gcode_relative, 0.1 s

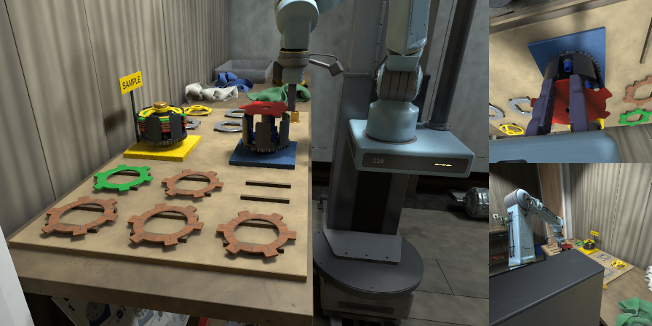R 417 -308 142, 0 1 -100, 100 1 0, 18. Base. Camera 1194 -283 343, -90 -15 -41, -17 99 0

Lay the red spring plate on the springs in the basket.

G91 G1 X0.3 Y0.3 Z-1.8 A-0.4 B-0.2 C0.0 S0.0
